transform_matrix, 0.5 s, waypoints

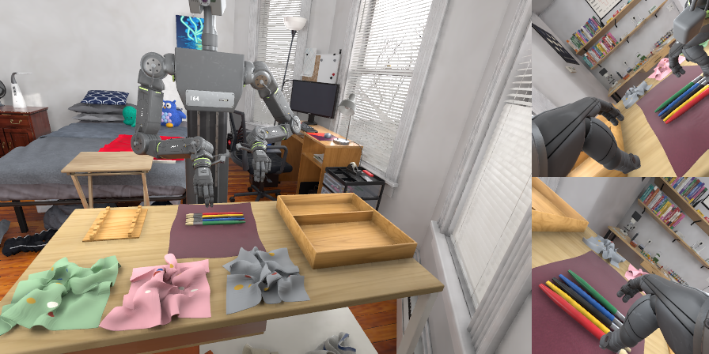R 432 -22 65, 18 5 -98, 98 0 18, 60, tips 12 3 105, 20 75 105, 5 75 105, -8 34 55, -17 33 50. L 350 169 111, 38 -5 -92, -92 0 -38, 56, tips 13 -6 105, 20 -75 106, 5 -75 105, -8 -34 55, -18 -32 50. Base. Camera 1273 -71 499, -89 26 -37, 25 96 8
right matrix: -0.006 0.984 0.180 0.432 0.999 -0.002 0.048 -0.022 0.048 0.181 -0.982 0.065; gripper: 0.060; thumb: 0.012 0.003 0.105; index: 0.020 0.075 0.105; middle: 0.005 0.075 0.105; ring: -0.008 0.034 0.055; little: -0.017 0.033 0.050
left matrix: -0.016 -0.925 0.380 0.350 -0.999 -0.002 -0.047 0.169 0.045 -0.380 -0.924 0.111; gripper: 0.056; thumb: 0.013 -0.006 0.105; index: 0.020 -0.075 0.106; middle: 0.005 -0.075 0.105; ring: -0.008 -0.034 0.055; little: -0.018 -0.032 0.050
base: 0.000 0.000 0.000

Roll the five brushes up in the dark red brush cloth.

right matrix: -0.057 0.886 0.460 0.372 0.993 0.001 0.122 -0.051 0.108 0.464 -0.879 0.062; ring: -0.008 0.033 0.055
left matrix: -0.075 -0.823 0.563 0.334 -0.991 0.001 -0.130 0.121 0.107 -0.568 -0.816 0.079; gripper: 0.060; thumb: 0.013 -0.003 0.105; index: 0.020 -0.076 0.106; middle: 0.005 -0.076 0.105; ring: -0.008 -0.034 0.056; little: -0.017 -0.032 0.050
